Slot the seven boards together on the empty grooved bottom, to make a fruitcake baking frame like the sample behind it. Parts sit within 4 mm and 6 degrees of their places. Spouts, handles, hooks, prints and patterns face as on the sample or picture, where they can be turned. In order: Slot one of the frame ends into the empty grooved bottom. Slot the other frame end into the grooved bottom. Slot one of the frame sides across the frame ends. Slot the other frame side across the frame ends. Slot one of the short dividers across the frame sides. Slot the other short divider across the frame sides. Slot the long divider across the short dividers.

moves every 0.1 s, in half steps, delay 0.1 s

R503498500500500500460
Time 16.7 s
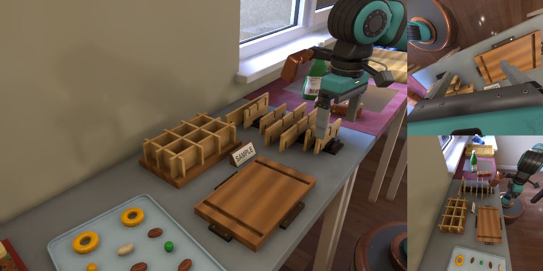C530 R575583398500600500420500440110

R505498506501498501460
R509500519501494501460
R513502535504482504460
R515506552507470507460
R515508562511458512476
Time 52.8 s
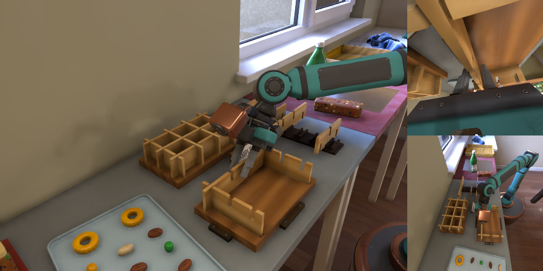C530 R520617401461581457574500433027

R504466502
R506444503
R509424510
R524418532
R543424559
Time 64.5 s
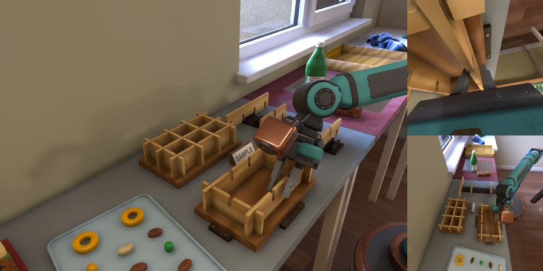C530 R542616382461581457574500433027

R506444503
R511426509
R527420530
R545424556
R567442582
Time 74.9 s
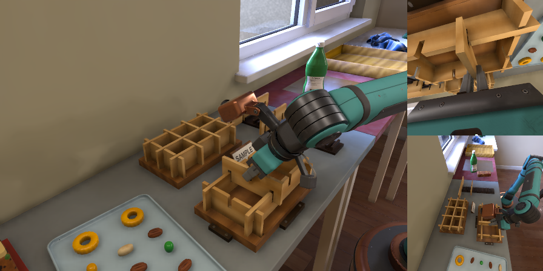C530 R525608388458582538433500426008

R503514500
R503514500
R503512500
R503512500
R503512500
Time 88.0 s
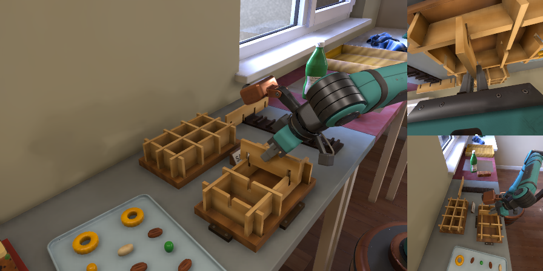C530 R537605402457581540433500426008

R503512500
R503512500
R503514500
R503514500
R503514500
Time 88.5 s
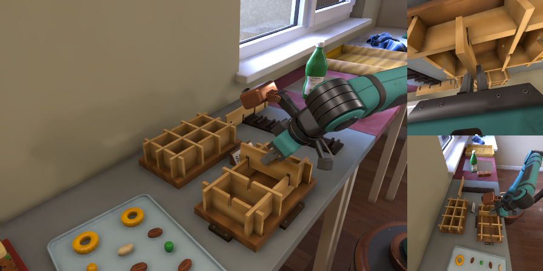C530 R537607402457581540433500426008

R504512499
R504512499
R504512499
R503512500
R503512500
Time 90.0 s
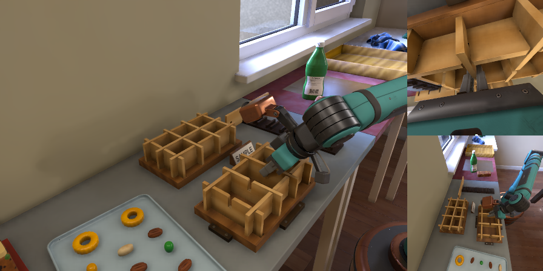C530 R537616402457581540433500426008

hold
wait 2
R503502500500500500518
R503500500
R503494500
R503486500
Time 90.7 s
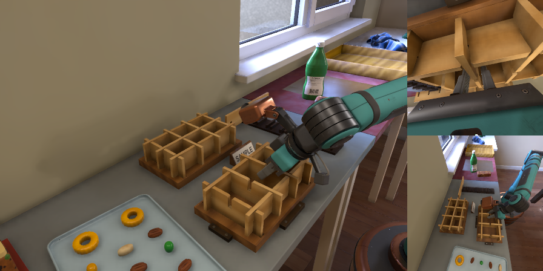C530 R537617402457581540433501426026

R503476500
R503466500
R503444503500498500500
R504426510500494500500
R501418534499482501500
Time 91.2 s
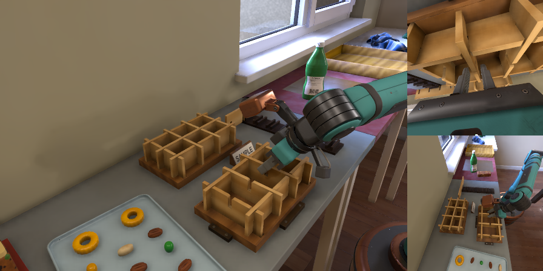C530 R537611403457581539433501426026

R501426561499470501500
R500442589500458503500
R502460606501452501500
R502476615501448501500
R503486619501448501500
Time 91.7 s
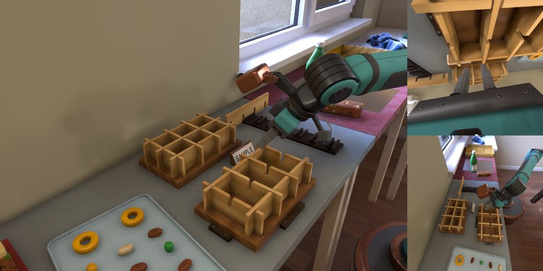C530 R537600416449581529451500413026

R503492619500448503500
R503494619500448503500
R504496621500448503500
R504496621501448501500
R504496621501448501500
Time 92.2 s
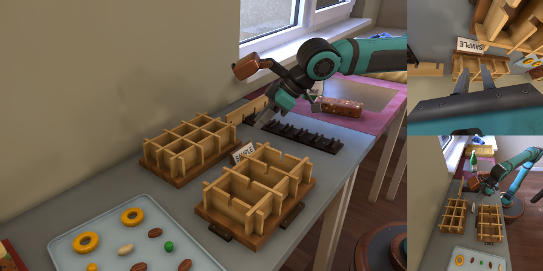C530 R537599438442581510483500401026

R504496621501448501500
R506496619500448503500
R506496619500448503500
R506494619500448503500
R506496619501448501500
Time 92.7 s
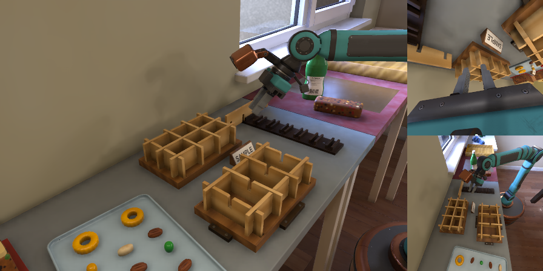C530 R537599461442581490517500401026

R508496619501446501500
R508498619500446500500
R508500619500446500500
R508504619499448501500
R509512617499450501500
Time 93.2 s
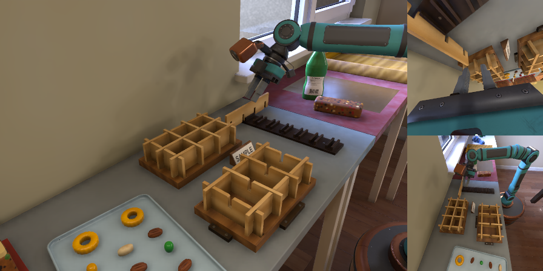C530 R538599483448581471549500413026

R510520610499452501500
R510530591500458500500
R508538568500466500500
R507538540500478500500
R505532520
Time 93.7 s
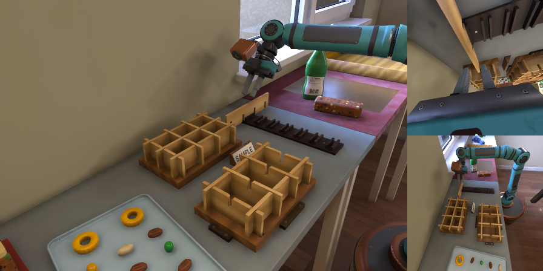C530 R539604501458580457572500430026

hold
hold
hold
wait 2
R504508499
R504518499
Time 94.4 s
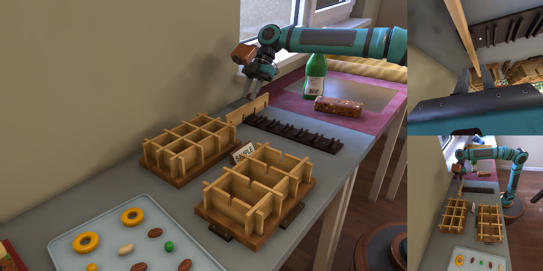C530 R539608503460580456574500433026

R504534499
R503542500
R503546500
R503544500
R503534500
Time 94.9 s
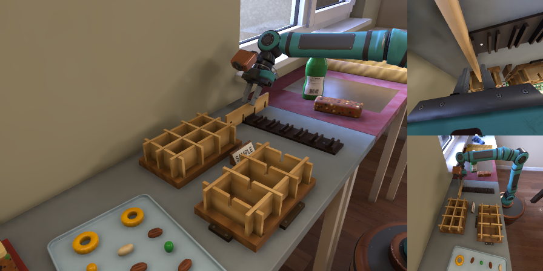C530 R539614503460580455574500433026

R503524500
hold
hold
hold
hold
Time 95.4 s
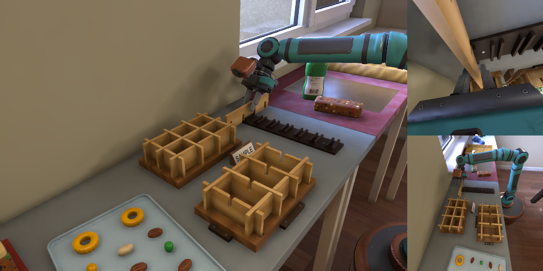C530 R539619503460580456574500433026

R503498497500500500474
hold
hold
R503498500
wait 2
R503486500
R503470500
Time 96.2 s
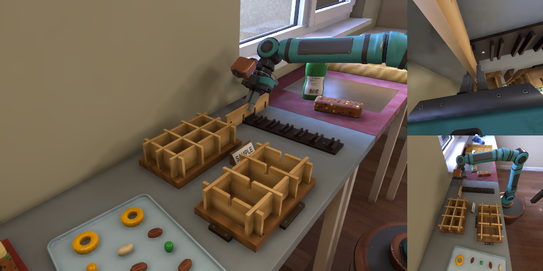C530 R539619503460580455574500433008

R503438497
R503408492
R501388472
R498382445
R496398412
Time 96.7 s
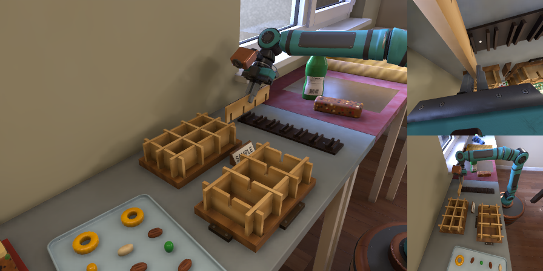C530 R539609502460580456574500433008

R496420385
R494450365
R493472355
R493486352
R494494351
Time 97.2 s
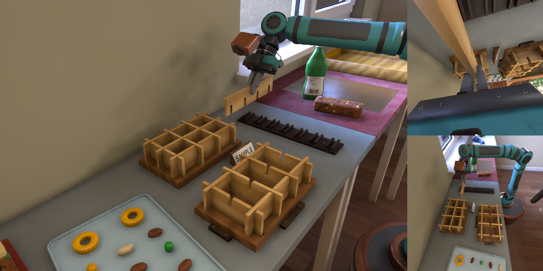C530 R537595482460580456574500433008

R493494350
R493496350
R493496350
R493496350
R493496350
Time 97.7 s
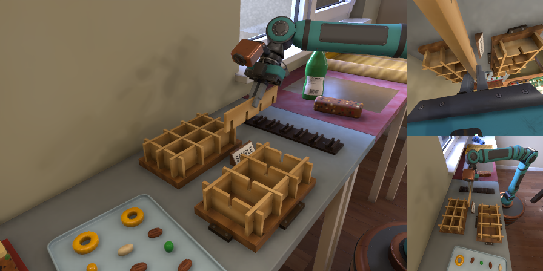C530 R536594454460580456574500433008

R493496350
R493496350
R493496350
R493498350
R491498351
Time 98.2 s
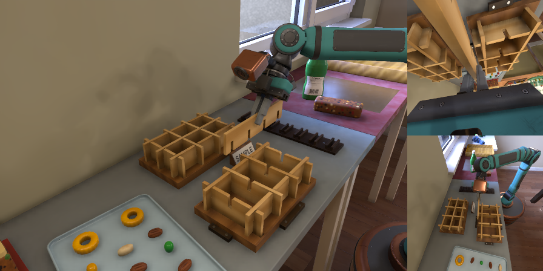C530 R534594426460580456574500433008

R494502360
R495506372
R497512392
R497516413
R500518441
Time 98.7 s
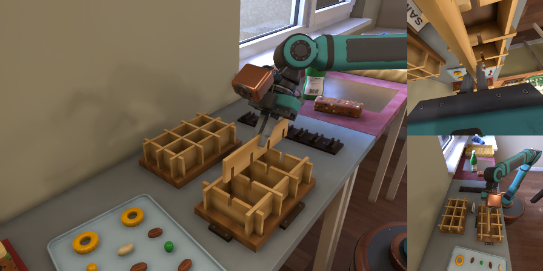C530 R532596400460580456574500433008

R502516463
R502512482
hold
hold
hold
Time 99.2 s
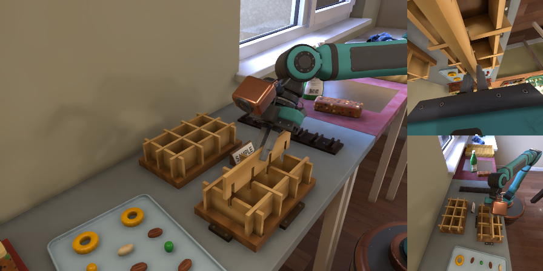C530 R531599392460580456574500433008

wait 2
R503500500
R503504500
R503508500
R503512500
R503512500
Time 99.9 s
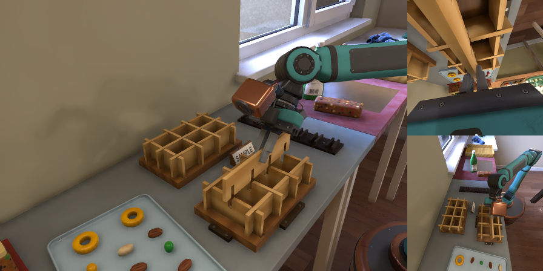C530 R531600392460580456574500433008

R503512500
R503512500
R503512500
R503512500
R504512499
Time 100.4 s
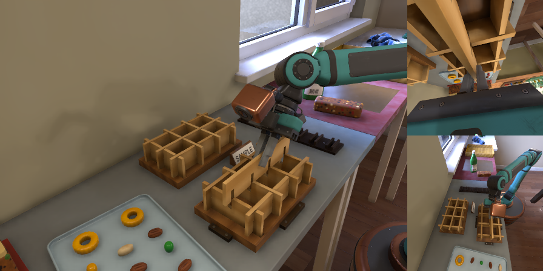C530 R531603392460580456574500433008

R504512499
R504514499
R503512500
R503512500
R503512500
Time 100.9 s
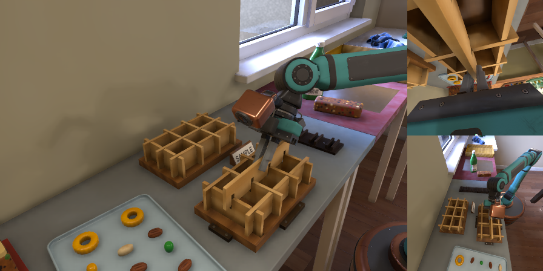C530 R531606392460580456574500433008

R503512500
R503512500
R503514500
R503514500
R504514499
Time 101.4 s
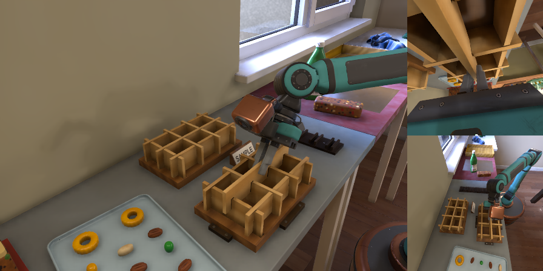C530 R531609392460580456574500433008

R504512499
R504512499
R503512500
R503512500
R503512500
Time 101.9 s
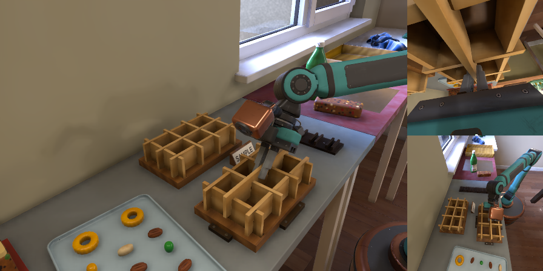C530 R531612392460580456574500433008

R503512500
R503512500
R503512500
R501512499
R501510499
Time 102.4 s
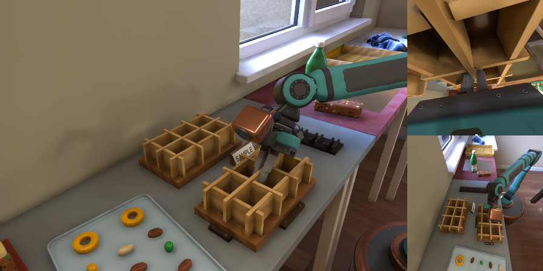C530 R531615392460580456574500433008

hold
hold
hold
R501502499500500500522
R501500499
R501496499
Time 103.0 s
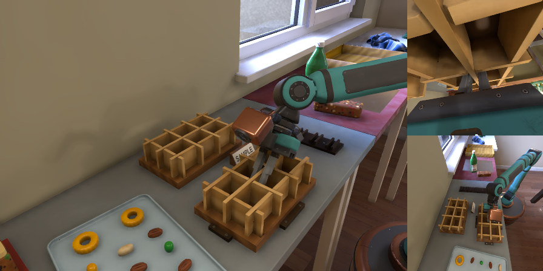C530 R531616392460580456574500433025

R504488499
R506478500
R506466500
R506440500
R511414503
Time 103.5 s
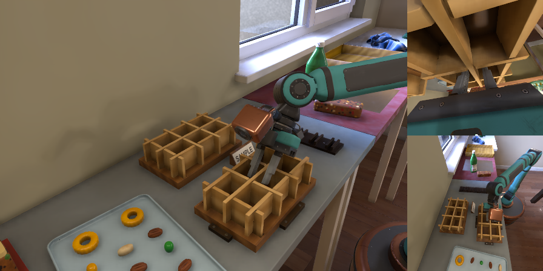C530 R531614392460580456574500433030

R530396516
R554390527
R575404540
R584422545
R580444543
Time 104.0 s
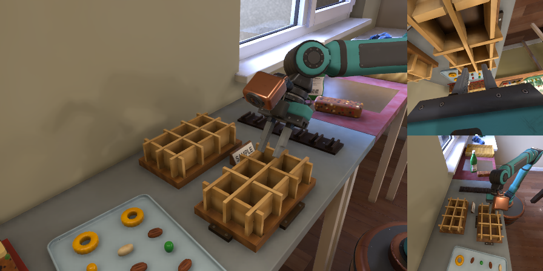C530 R539596396460580456574500433030

R571460536
R554472527
R539482519
R524488511
hold
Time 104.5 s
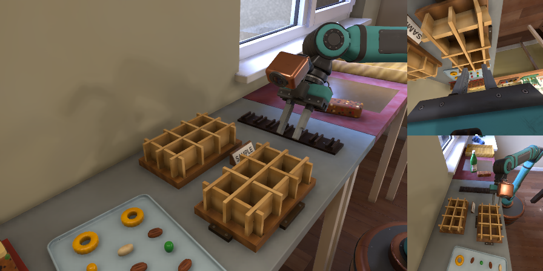C530 R550590402460580455574500433030

hold
hold
hold
hold
hold
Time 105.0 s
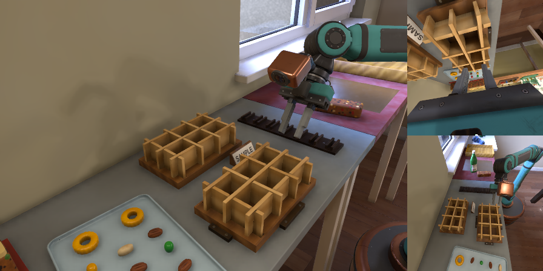C530 R550589403460580456574500433030

hold
hold
hold
hold
hold
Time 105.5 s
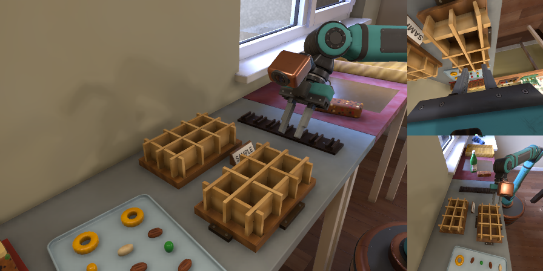C530 R550589403460580456574500433030

done
